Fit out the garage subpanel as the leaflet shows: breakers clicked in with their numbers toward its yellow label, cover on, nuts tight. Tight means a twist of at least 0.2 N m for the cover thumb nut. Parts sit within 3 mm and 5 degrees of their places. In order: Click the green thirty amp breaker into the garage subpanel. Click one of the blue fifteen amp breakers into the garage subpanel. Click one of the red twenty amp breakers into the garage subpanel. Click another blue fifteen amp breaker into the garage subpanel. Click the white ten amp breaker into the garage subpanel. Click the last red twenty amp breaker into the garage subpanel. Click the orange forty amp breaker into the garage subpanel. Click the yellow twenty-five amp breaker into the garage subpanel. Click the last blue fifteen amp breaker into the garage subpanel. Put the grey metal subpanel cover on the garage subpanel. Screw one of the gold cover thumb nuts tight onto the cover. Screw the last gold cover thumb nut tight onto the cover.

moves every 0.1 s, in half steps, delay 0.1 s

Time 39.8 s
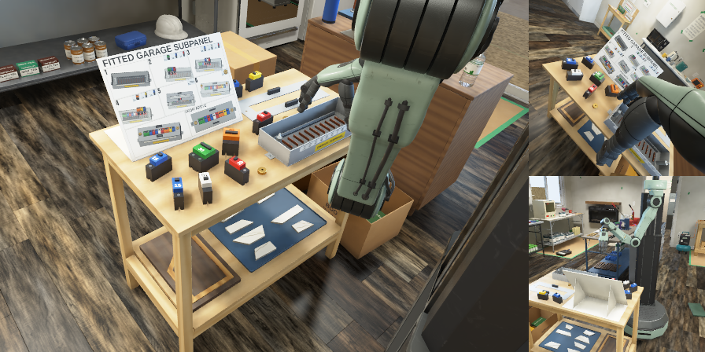C540 R554635475500600500416500554115t519487648i527625649m505626650r484626645e558624395

hold
Rm500498500
Ri497500500m500477498r500488501
Ri495500500m501448482r500451492
Ri493500499m502437455r502431465
Rm502456451r503443438
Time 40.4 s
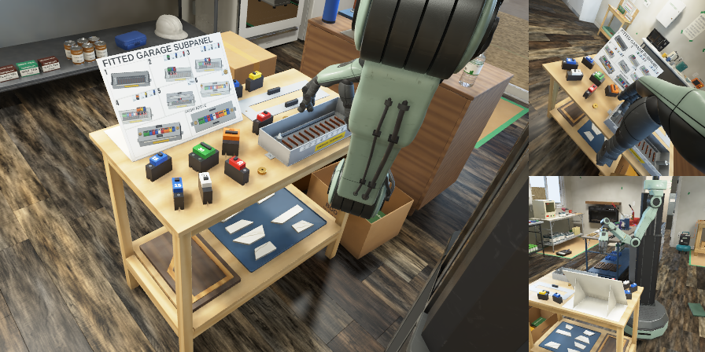C540 R554635475500600500416500553097t519487648i523624649m506583638r483589642e558624395

Rm502482467r504475447
Rm501496487
Rm500499492r500500492
Ri500501500m500500494
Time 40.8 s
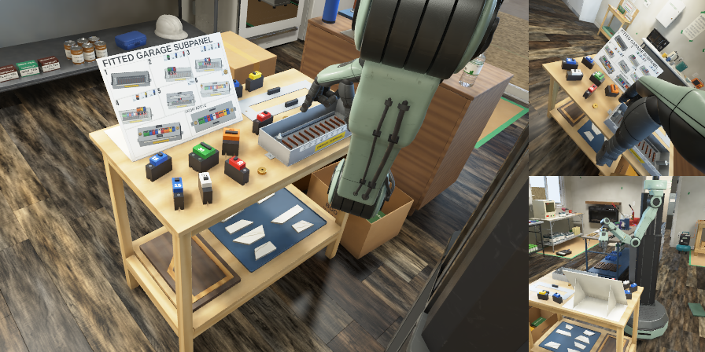C540 R554635475500600500416500554080t520487647i520621650m508553596r487548582e558624395

R490496492500502500500t500503501i500497500
R476488480500504500500t500507501i500493500
R456488464499506498500t500510501i500491500
R436494449499510498500t500510500i500495500
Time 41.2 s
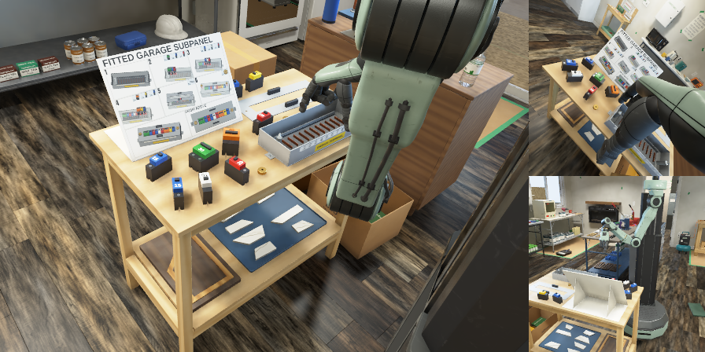C540 R552633473500600500416500555075t520490648i520616650m508553590r487548580e557625394

R421500433498512497500t500509500i500495500
R412504424495512496500t500505501i500493501m500500499r500500499
R408508422493510497500t500517501i501479500m500500497r500500497
R408510422491510501500t499500500i499500500m500500501r499500500
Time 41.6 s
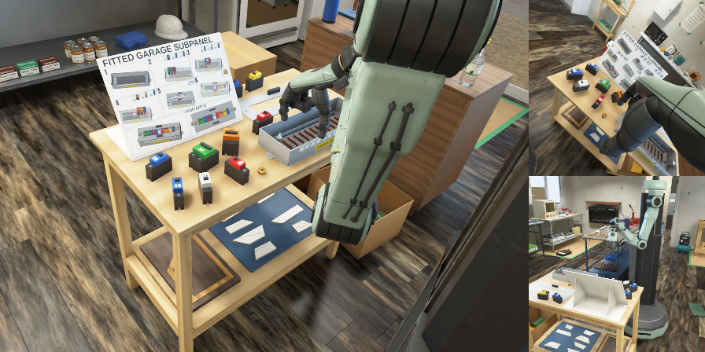C540 R535633459503600498422504562059t520502649i520608650m508553589r487548580e549630381

R411510423489510502500t500510500i500494500m500500499r500500499
R411510420488508501500t500494499i499511499m500500502r500500502
R416510419488508501500i500507499m500500501
R420510422489508502500
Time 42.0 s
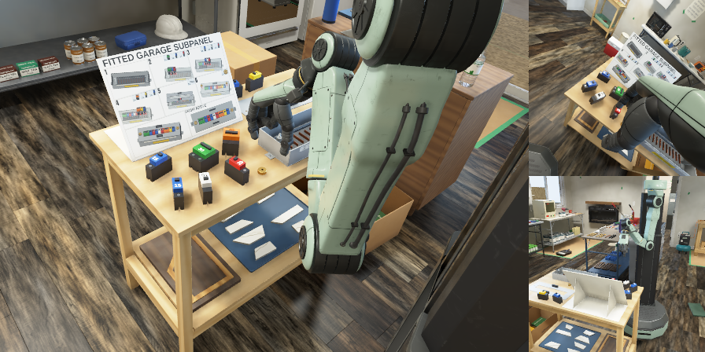C540 R515635441504599491426509567047t520510650i520601651m508553589r487548579e544632365

R424510424488508503500
R427510424488508503500
R430510426489506505500
R435508426489506505500
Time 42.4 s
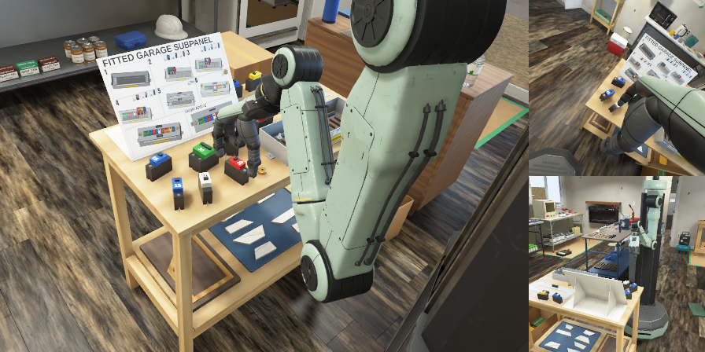C540 R498637423502598482431514571057t520504649i519608650m508553590r487548580e545633354

R438506426489508505500
R440506427490508507500
R443506427490508507500
R445504426490508507500
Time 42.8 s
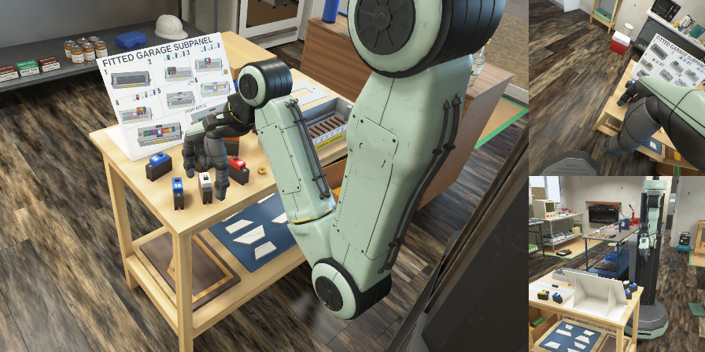C540 R482639404498597475435518574057t520504649i519608650m508553590r487548580e552632348

R447504430490508507500
R450504430490510507500
R453504428491510508500
R458502427491508508500
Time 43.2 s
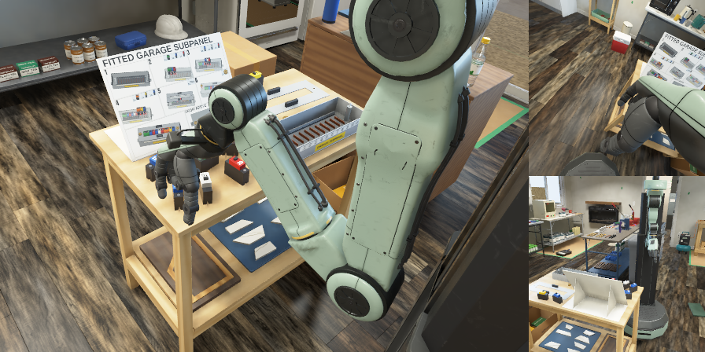C540 R471640388492595469440520578057t520504649i519608650m508553590r487548580e557632350

R460500428494508509500
R462498427494510509500
R466496426492510510500
R468496428494508509500
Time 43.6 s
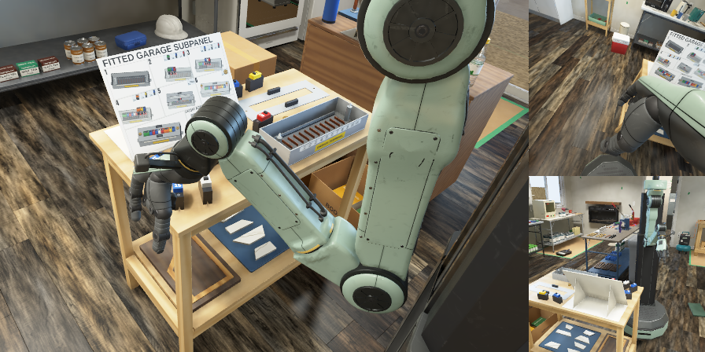C540 R463639373485593467444520581057t520504649i519608650m508553590r487548580e560631353

R469498427494508509500
R471496425494508509500
R472494427495508511500
R474494426497508509500
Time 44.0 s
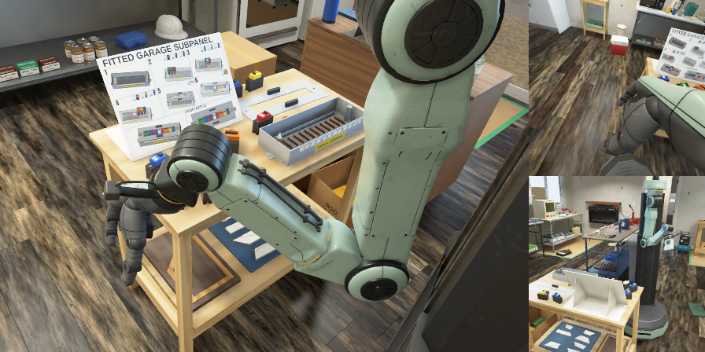C540 R456638357476591465449519584057t520504649i519608650m508553590r487548580e559632358

R475494425497508509500
R477492424497510509500
R479492423498510511500
R480492417498508511500
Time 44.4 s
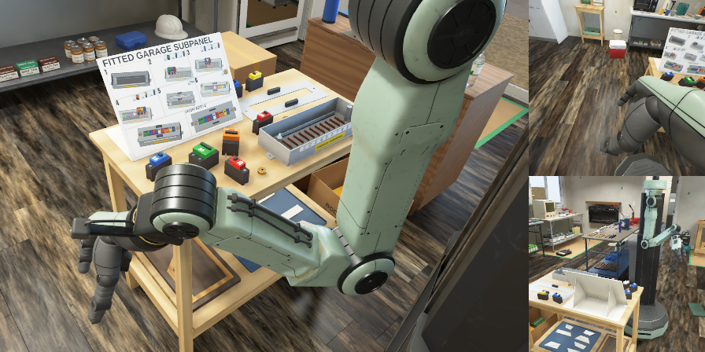C540 R450637340467588466454516587057t520504649i519608650m508553590r487548580e552632360

R480490410498510511500
R480488403499512513500
R477488392500512514500
R475488386501512516500
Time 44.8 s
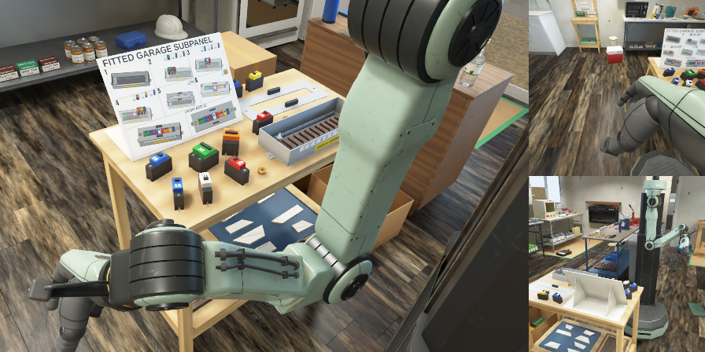C540 R444634317454583470462511592057t520504649i519608650m508553590r487548580e539632352

R476488383501512516500
R477490380501512516500
R477492380501512516500
R477492388502510513500
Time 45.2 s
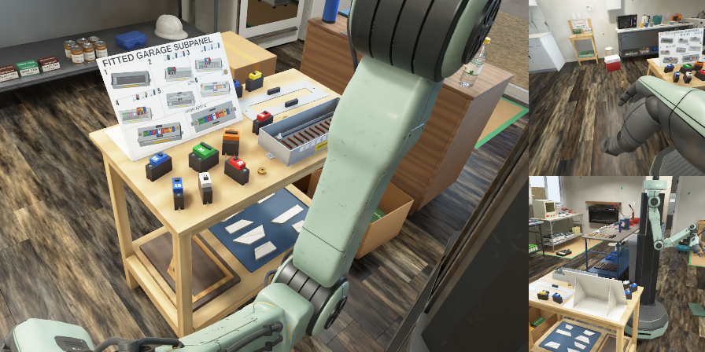C540 R439632294442578477469505595057t520504649i519608650m508553590r487548580e530630339

R480496403501510512500
R483500425501508509500
R487502446500504507500
R492502467501502504500
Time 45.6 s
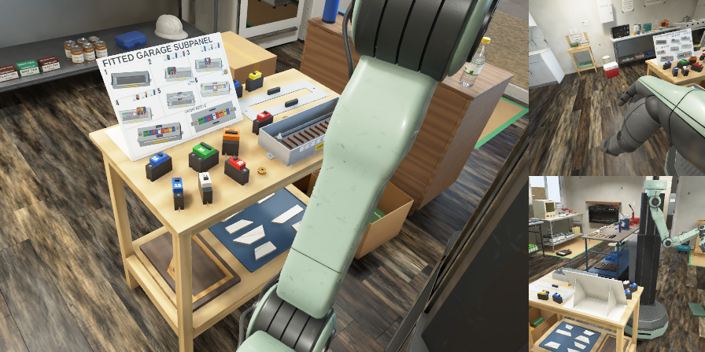C540 R433631271432572485478500598057t520504649i519608650m508553590r487548580e522623319

R497504485
R498502494
hold
hold
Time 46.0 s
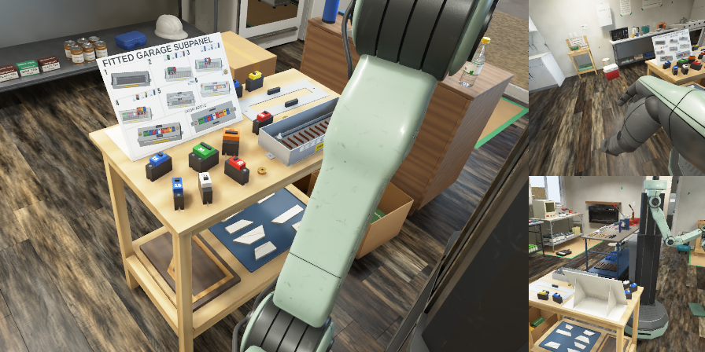C540 R433631267431571485479500598057t520504649i519608650m508553590r487548580e522622317

hold
B500500498
B499500494
B497500487
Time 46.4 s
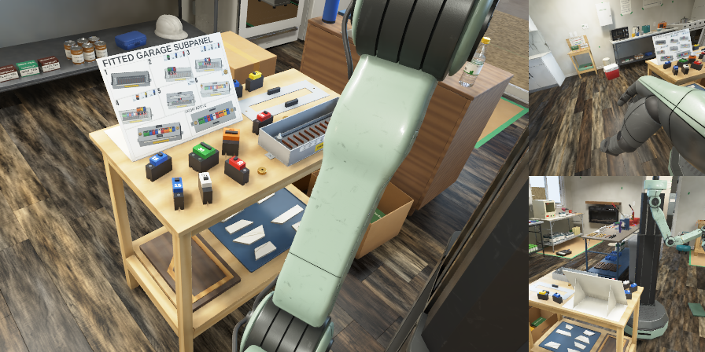C540 R432631268431571486479500598057t520504649i519608650m508553590r487548580e522622317

B495500480
R501500502 B494500473
B493500467
R499500503 B491500462
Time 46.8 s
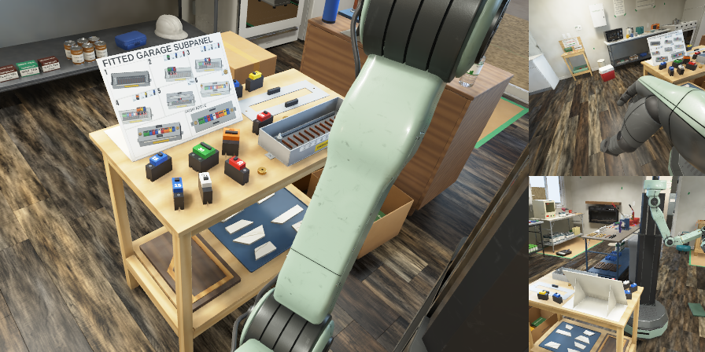C540 R429631276430571490486500599057t520504649i519608650m508553590r487548580e522622318

B490500456
B489500451
B488501446
B487501442
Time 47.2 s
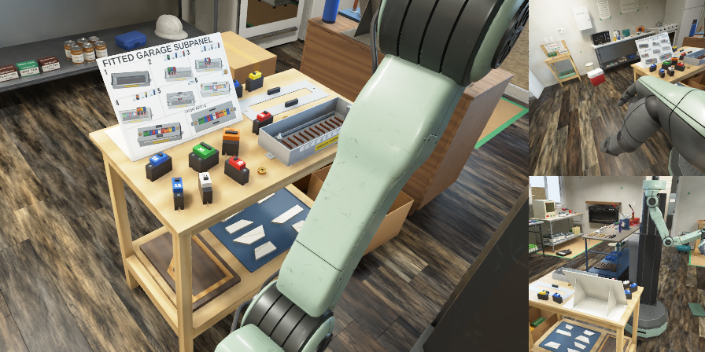C540 R424631292430571500500500600057t520504649i519608650m508553590r487548580e522622322

B487501440
B486501438
R498500501 B485501435
B485501434
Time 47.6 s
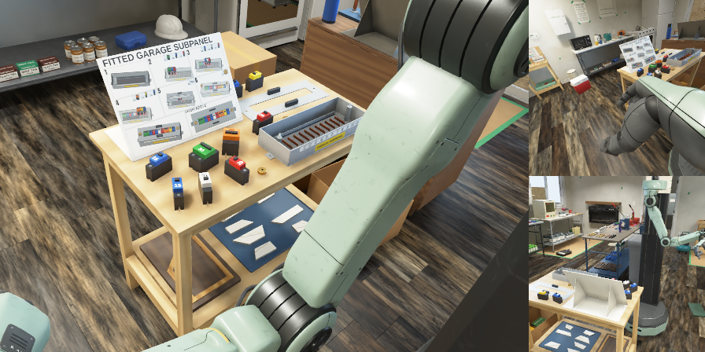C540 R421631316431571513519500598057t520504649i519608650m508553590r487548580e523622326

B485501433
B485501433
B485501433
B486501435
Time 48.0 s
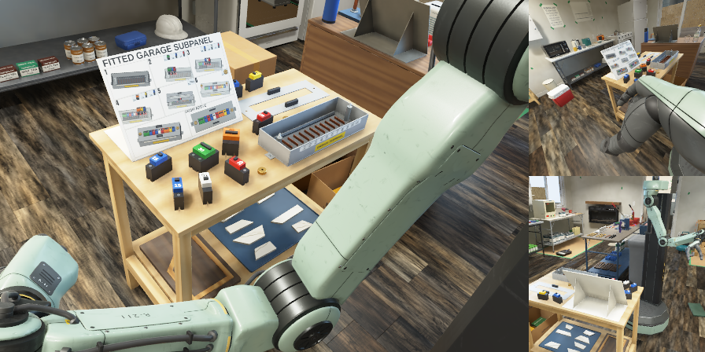C540 R424631345436571529541500591057t520504649i519608650m508553590r487548580e525622331

B486501438
B486501440
B487501443
B489501448
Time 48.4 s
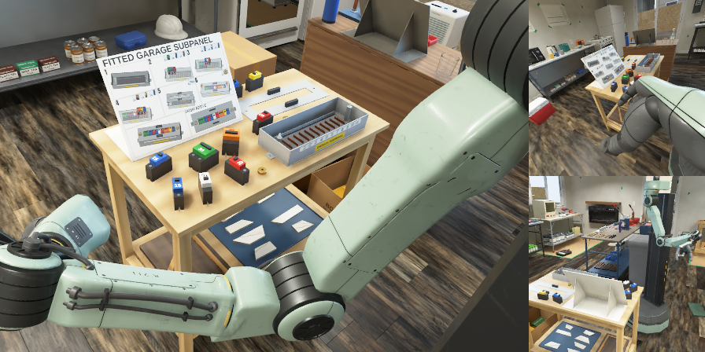C540 R430631364442571539556500583057t520504649i519608650m508553590r487548580e527622334

B490501452
R500500500 B490501457
B491501462
B493501468
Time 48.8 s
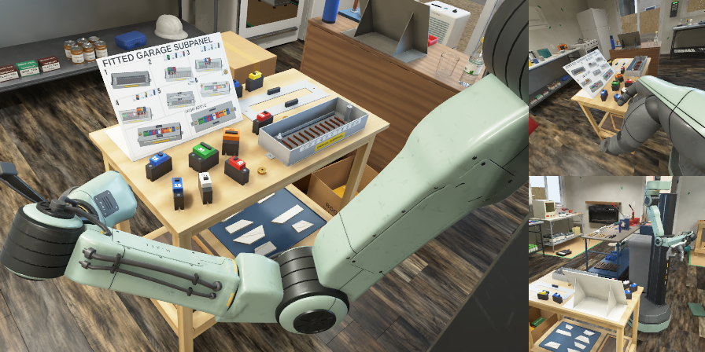C540 R438631380448571547567500574057t520504649i519608650m508553590r487548580e530622336

B494501475
R500500500 B496501481
B497500487
R499500498 B499500493
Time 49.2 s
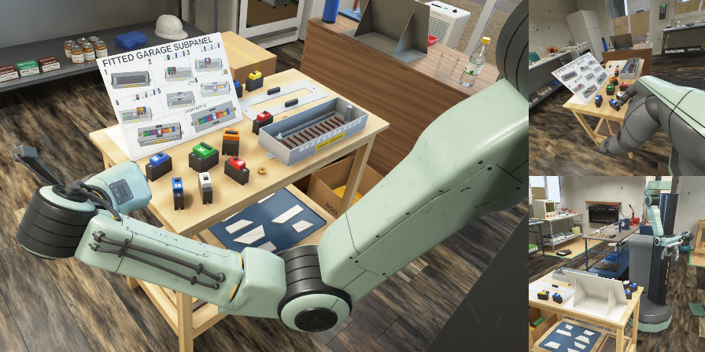C540 R442631388451571551572500569057t520504649i519608650m508553590r487548580e531622337

B502500496
B508500491
B514500482
B521500473
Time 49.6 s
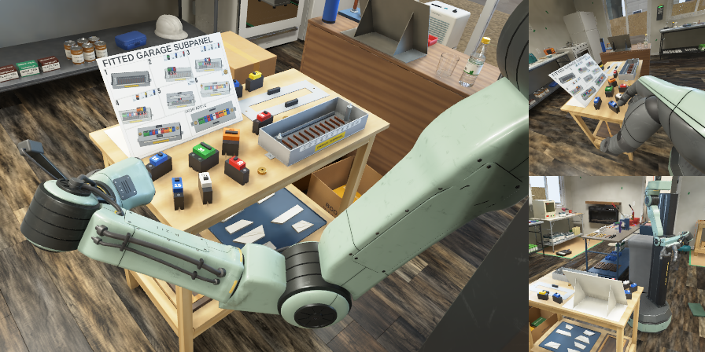C540 R444631394453571553574500567057t520504649i519608650m508553590r487548580e532622341

R503500508 B528500465
B533499457
B538498451
B543498447
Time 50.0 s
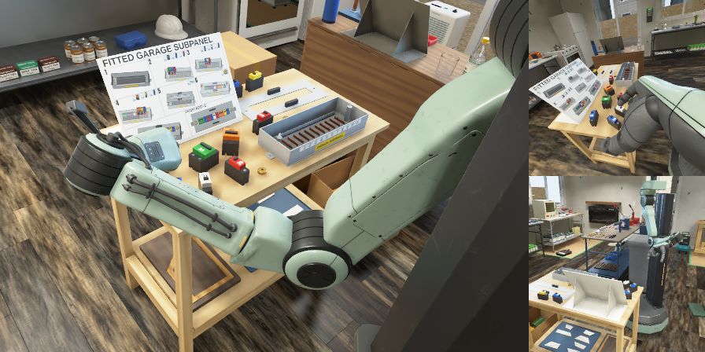C540 R454631419459571557581500559057t520504649i519608650m508553590r487548580e534622355

B547498443
R502500503 B550497438
B553497434
B554496434
